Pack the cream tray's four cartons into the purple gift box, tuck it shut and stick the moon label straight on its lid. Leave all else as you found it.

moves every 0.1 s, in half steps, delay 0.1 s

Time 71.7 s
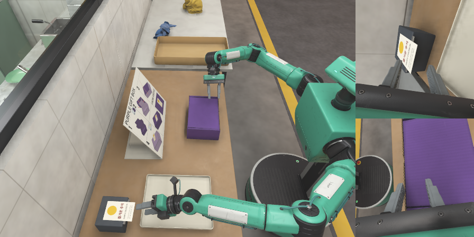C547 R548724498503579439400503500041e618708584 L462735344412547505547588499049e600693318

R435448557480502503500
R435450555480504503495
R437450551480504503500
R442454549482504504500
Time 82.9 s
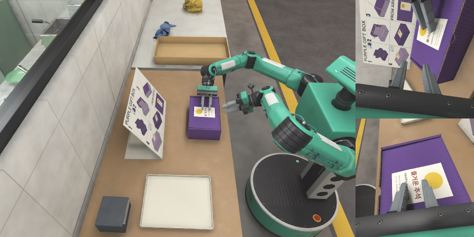C547 R538733480492561421401499510027e613719580 L557715463412547507547588496029e594655373

R524506475
R511504464e487492489
R499504461
R485504471
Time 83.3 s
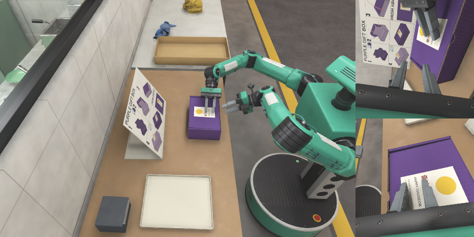C547 R541733475492561421401499510027e614718581 L557715463412547507547588496029e594655373

R471504485
R463506495
R460506500
R461506501
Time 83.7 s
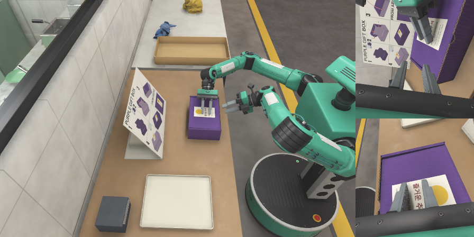C547 R536733473492561421401500510027e609718576 L557715463412547507547588496029e594655373

R461506501
R461502501
R464494504
R479474518
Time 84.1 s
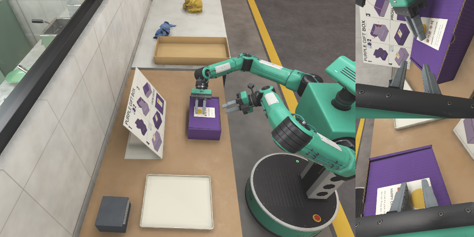C547 R527733473492561421400500510027e605718572 L557715463412547507547588496029e594655373

R494452534
R506438560
R512438579
R515438588
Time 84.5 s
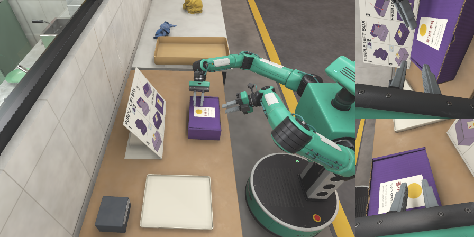C547 R526723483492561422401500510027e606715572 L557715463412547507547588496029e594655373

R515440588e530472530
R515440586
R515444582
R510456565
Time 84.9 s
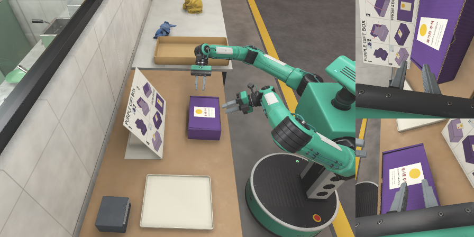C547 R528713499492561421401500510027e612709579 L557715463412547507547588496029e594655373

R508470543
R506484519
hold
hold
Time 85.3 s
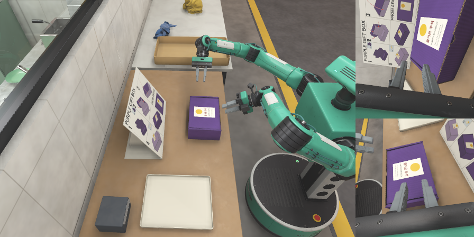C547 R530706510492562422400500510027e615707582 L557715463412547507547588496029e594655373

R501498498
hold
hold
hold
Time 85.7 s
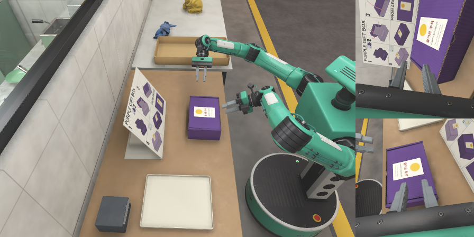C547 R530706510492562422401500510027e615707582 L557715463412547507547588496029e594655373

hold
hold
hold
hold
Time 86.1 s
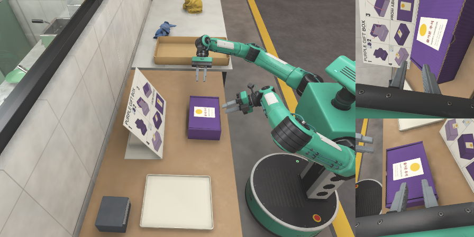C547 R530706510492562422401500510027e615707582 L557715463412547507547588496029e594655373

done
